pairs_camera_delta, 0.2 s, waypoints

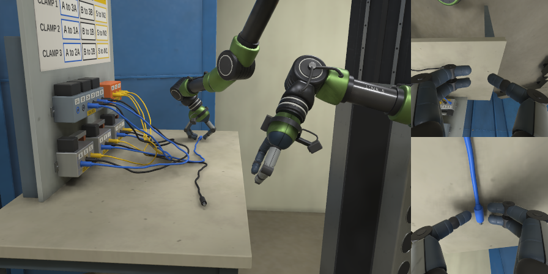R -24 8 1595, 3 90 43, -98 -6 20, 26, tips 0 -22 129, 12 21 131, -12 21 130. L 109 89 762, -39 87 30, -18 24 -95, 26, tips 0 22 130, 12 -21 130, -12 -21 130. Base. Camera 405, 1 -97 -25

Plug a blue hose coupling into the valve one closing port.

R: position x=-1 y=+5 z=-1 rotation rx=+0.0 ry=+0.0 rz=+0.1 grip=-9 thumb thumb_x=+0 thumb_y=+5 thumb_z=+0 index index_x=+0 index_y=-5 index_z=+0 middle middle_x=+0 middle_y=-5 middle_z=+0 | L: position x=+0 y=+0 z=-1 rotation rx=+0.1 ry=+0.0 rz=+0.0 thumb thumb_x=+0 thumb_y=+0 thumb_z=+0 index index_x=+0 index_y=+0 index_z=+0 middle middle_x=+0 middle_y=+0 middle_z=+0 | base forward=+0 left=+0 turn_left=+0.0
